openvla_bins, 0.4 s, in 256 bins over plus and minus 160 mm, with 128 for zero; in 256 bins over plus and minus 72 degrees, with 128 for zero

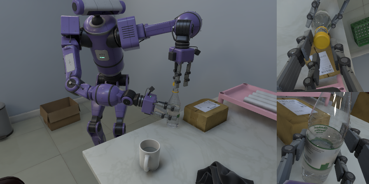R 186 94 959, 96 26 -15, -24 40 -89, 56. L 195 -49 903, 0 91 40, -45 -36 81, 29. Camera 569, 0 -91 -41

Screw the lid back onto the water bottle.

128 128 128 128 128 128 104 128 138 131 128 128 128 42
